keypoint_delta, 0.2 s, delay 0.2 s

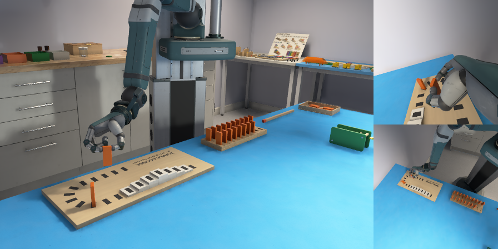R -200 333 762, 30 53 -79, -93 -1 -36, 9, tips 17 29 107, 18 62 108, 7 45 66. Base. Camera 433, 1 31 95, 100 -2 0

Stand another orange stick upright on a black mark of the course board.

R434500456484501492491501498t500501499i501497499m500500500 B500500500
